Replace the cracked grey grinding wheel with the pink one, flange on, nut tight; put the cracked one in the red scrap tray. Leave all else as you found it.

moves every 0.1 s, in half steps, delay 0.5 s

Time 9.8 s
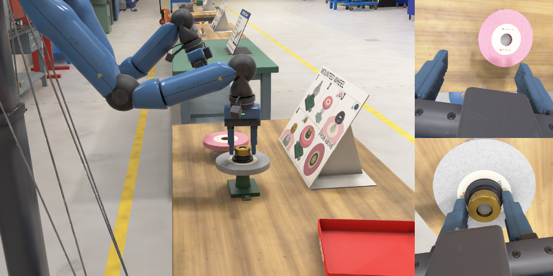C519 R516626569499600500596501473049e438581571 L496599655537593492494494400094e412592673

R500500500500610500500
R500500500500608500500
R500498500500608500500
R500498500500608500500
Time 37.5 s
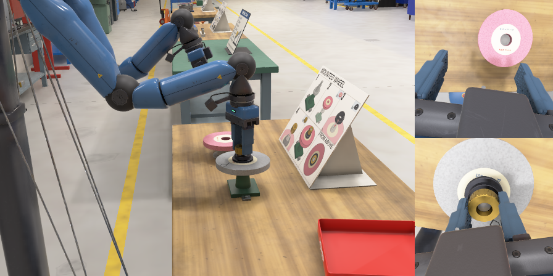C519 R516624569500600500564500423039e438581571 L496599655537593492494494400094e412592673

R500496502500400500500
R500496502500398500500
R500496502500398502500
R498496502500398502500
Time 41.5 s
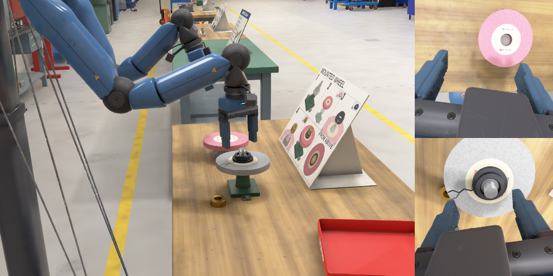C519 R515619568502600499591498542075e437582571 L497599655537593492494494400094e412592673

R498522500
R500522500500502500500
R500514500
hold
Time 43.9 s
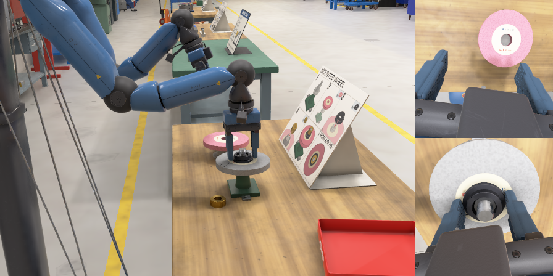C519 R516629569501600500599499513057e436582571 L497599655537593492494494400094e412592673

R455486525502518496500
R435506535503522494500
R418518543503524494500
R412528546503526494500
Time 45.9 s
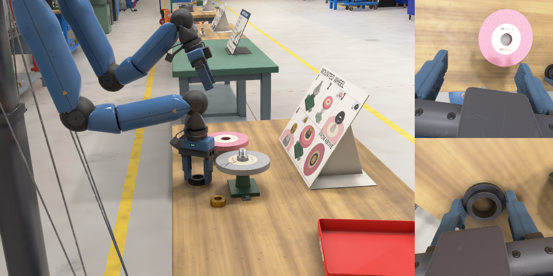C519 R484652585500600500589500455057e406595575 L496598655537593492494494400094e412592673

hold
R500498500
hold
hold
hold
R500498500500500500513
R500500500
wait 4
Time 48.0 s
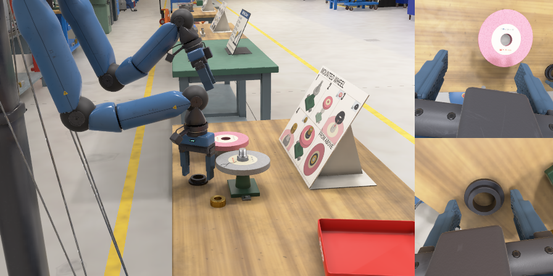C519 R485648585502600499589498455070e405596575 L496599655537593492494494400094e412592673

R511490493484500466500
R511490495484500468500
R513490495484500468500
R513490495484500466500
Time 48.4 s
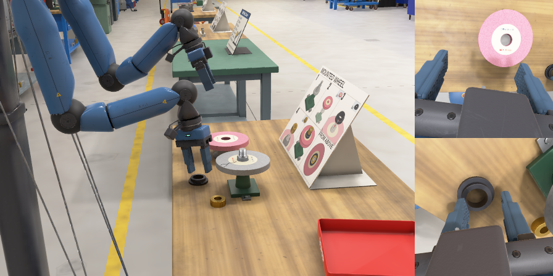C519 R487644584522597489586476456046e397597575 L496599655537593492494494400094e412592673

R511490495484500466500
R509490495484500468500
R509490495482500468500
R509488495482500468500
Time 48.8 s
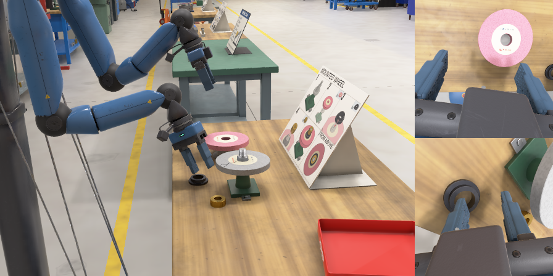C519 R489642583542588478578453460046e389598573 L496599655537593492494494400094e412592673

R511488495484500466500
R509488495484500466500
R509488495484500468500
R509488495484500468500
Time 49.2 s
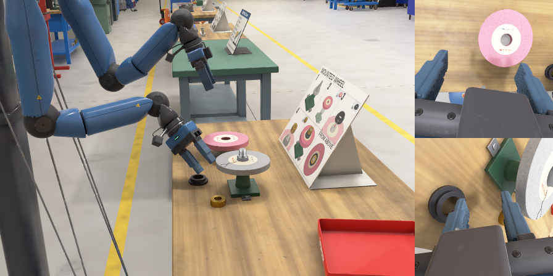C519 R492640582562571468564430468046e382598571 L496599655537593492494494400094e412592673

R509486495484498468500
R506486497484498468500
R507486495484500466500
R511486495484500468500
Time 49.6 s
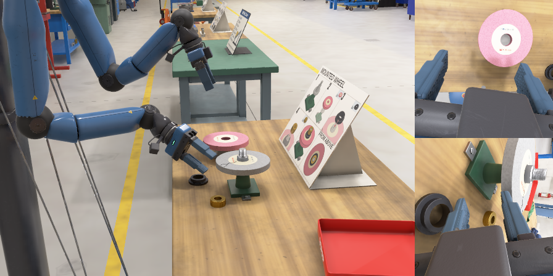C519 R494637580579546459541411479046e378598568 L496599655537593492494494400094e412592673

R513488495485500472500
R517488492488500478500
R530494483493500487500
R545498477
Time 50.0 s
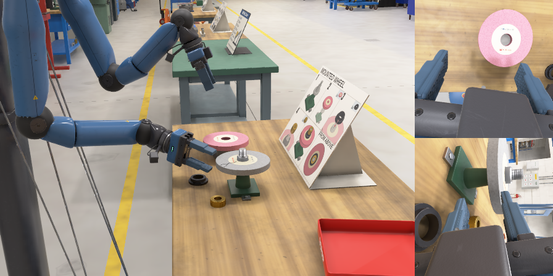C519 R496635579588519456517402491046e378598569 L496599655537593492494494400094e412592673

R545500477
R534500482
R517498492
hold
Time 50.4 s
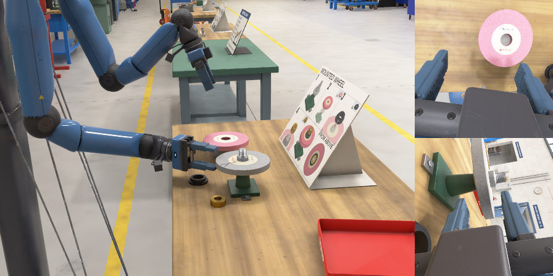C519 R501632577589501455501400500046e383598571 L496599655537593492494494400094e412592673

hold
R498500500500500500460
R500500498500500500460
R500500498500500500460
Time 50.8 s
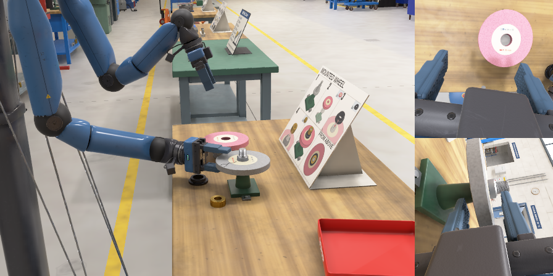C519 R508633573589500455500400500046e388598573 L497599655537593492494494400094e412592673

hold
hold
R500500502500500500470
hold
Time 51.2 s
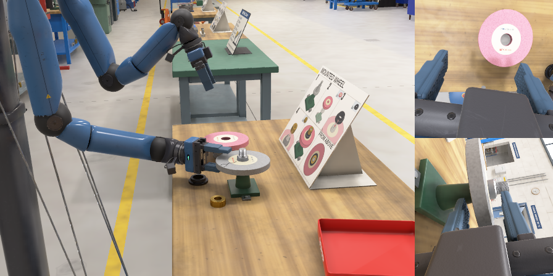C519 R508632573589500455500400500046e388598574 L496598655537593492494494400094e412592673

hold
hold
hold
hold
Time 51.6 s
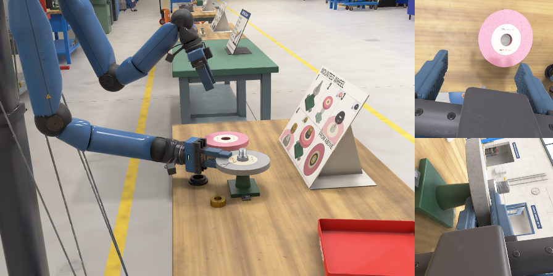C519 R508633573589500455500400500020e388598574 L496599655537593492494494400094e412592673

hold
R500484500
R500470500
R500458502
R500450502
R500440500
R504434498498500498500
R517446492502502502500
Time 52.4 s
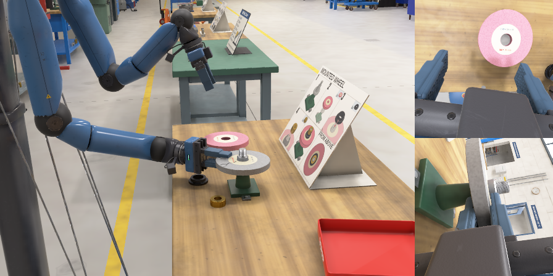C519 R508631573589502455502400499020e387598573 L497599655537593492494494400094e412592673

R536460486504504504500
R561470477507506511500
R580476467510506517500
R589478464512506520500
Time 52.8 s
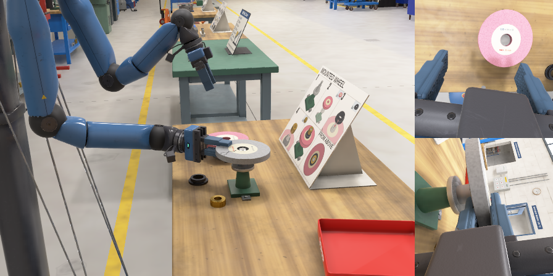C519 R508621573589502455502400499020e384598572 L497599655537593492494494400094e412592673

R589478464512508520500
R583476465510508517500
R572478470508506515500
R553482478507504511500
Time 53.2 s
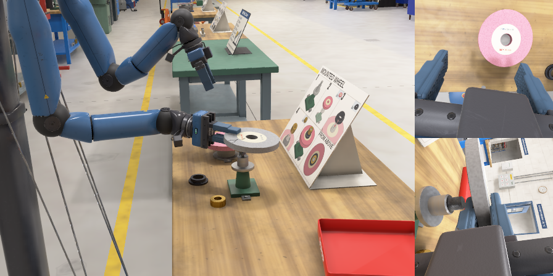C519 R519613569587512452511401494020e394598575 L496598655537593492494494400094e412592673

R534486486503504506500
R515492494
R502494500500500498500
hold
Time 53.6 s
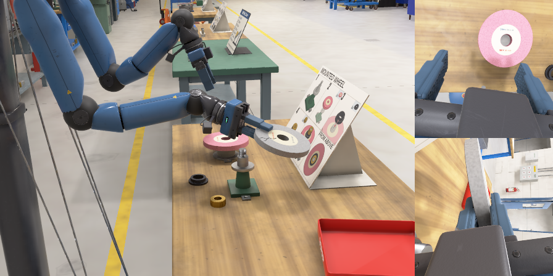C519 R538609561581531450526405484020e414593577 L497599655537593492494494400094e412592673

hold
hold
hold
hold
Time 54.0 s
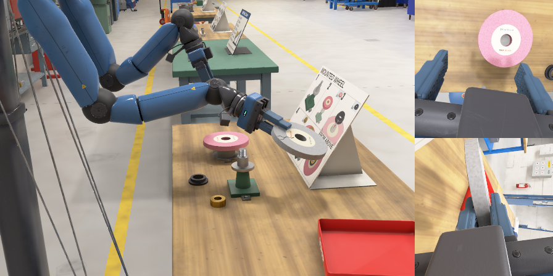C519 R545608558578537449531407480020e420591577 L497599655537593492494494400094e412592673

R498492502
hold
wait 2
R498496500 B501498500
B503491500
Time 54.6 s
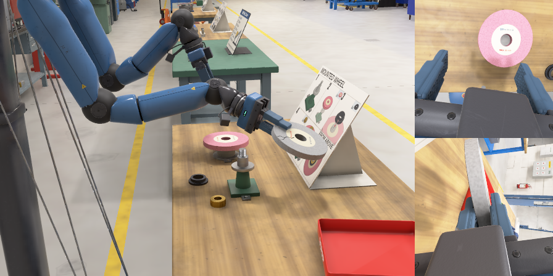C519 R545608558578537449531407480020e420591577 L497599655537593492494494400094e412592673

B506481500
R501498494498500498500 B510471500
B514461500
B516454501
B518448501
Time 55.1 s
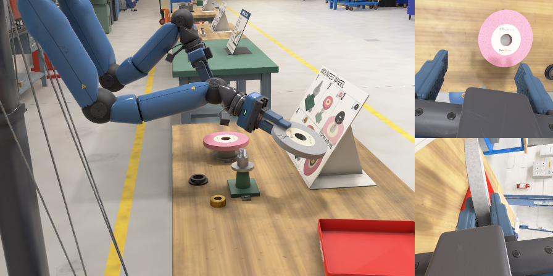C519 R545608558578537449531407480020e420591577 L497599655537593492494494400094e412592672

B519443500
B521440500
B521439501
B521439501
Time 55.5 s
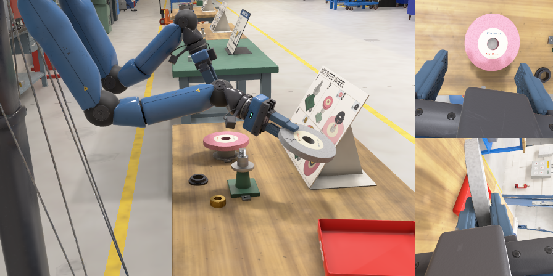C519 R550607547578536449531407481020e425591565 L501598644537593492494494400094e417592661

B521440501
B520443501
B518448500
B515455500
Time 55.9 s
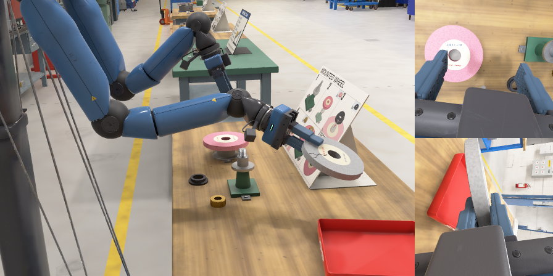C519 R561608519578537449531407480020e438591534 L513599615537593492494494400094e429592630

R495492505496500496500 B512463500
B509471501
B507481500
B504491500
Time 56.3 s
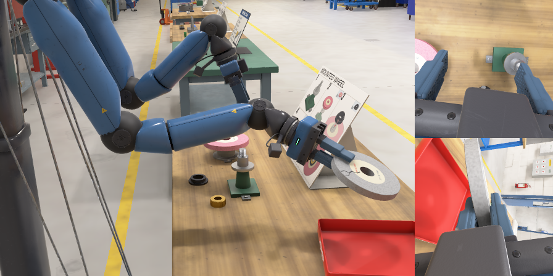C519 R572608493578537450531407480020e448591509 L523599590537593493494495400094e439592605

hold
R495492509498500498500
hold
hold
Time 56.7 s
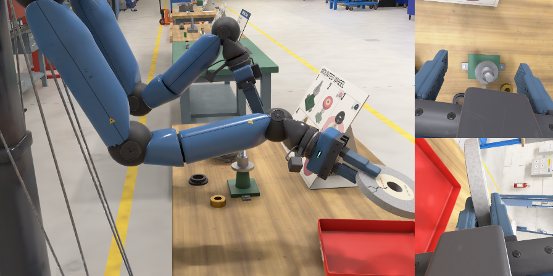C519 R578608478579536450530407481020e453591496 L529599574537593493494495400094e445592592

R498496496
hold
hold
hold
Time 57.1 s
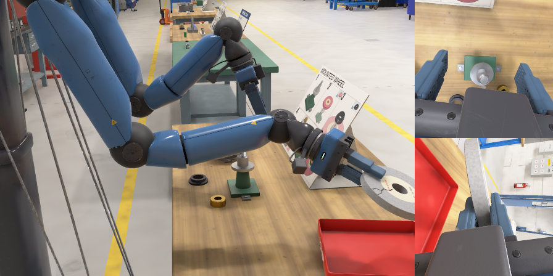C519 R579608478578536450530407481020e453591496 L530599574537593492494494400094e445592592

hold
R496512502
R494534499
R492562497
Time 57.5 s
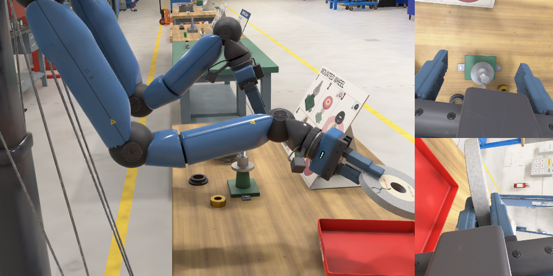C519 R579608477578536450530407481020e453591496 L530599574537593493494494400094e445592591

R494580499
R494590499
R494584501
R492566501
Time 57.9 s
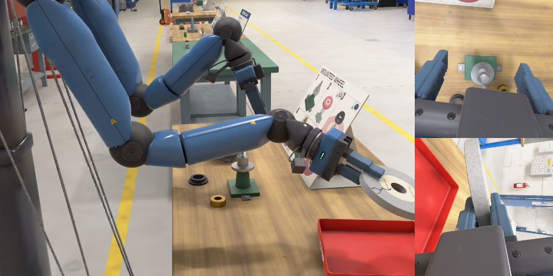C519 R579611478579536450530407481020e453591496 L530599574537593492494494400094e445592592

R494544501
R496528502
R496518500500500500514
R496508500
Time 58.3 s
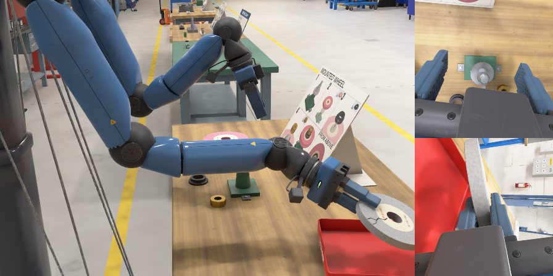C519 R578629477579536450530407481020e455590496 L530599574537593493494494400094e445592592

R496504500
hold
R498502500
hold
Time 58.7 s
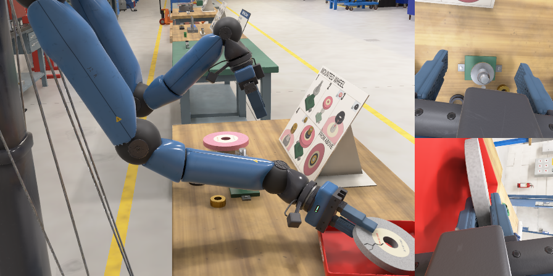C519 R577639478579536450530407481020e457589496 L530599574537593493494494400094e445592592

R500498500502502502514
R500500498504502504500
R500504500507500509500
R500508500510500517500
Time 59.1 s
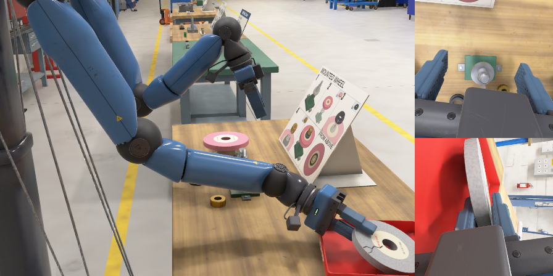C519 R577640478579535450530406481031e457589496 L530599574537593492494494400094e445592592

R500510500515500524500
R500510500517500526500
R498510500519500528500
R496510504517500526500
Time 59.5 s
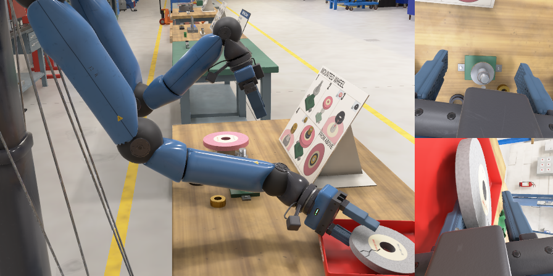C519 R577641477577539450532408479049e458589496 L530599574537593492494494400094e445592592

R493508505514500522500
R485504510509500513500
R476500515505500507500
R470500519
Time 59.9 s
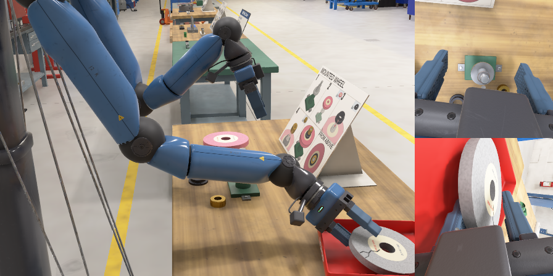C519 R577643477570555454546416470049e459588496 L530599574537593492494494400094e445592592

R470494519
R472484517
R478468514
R487448507
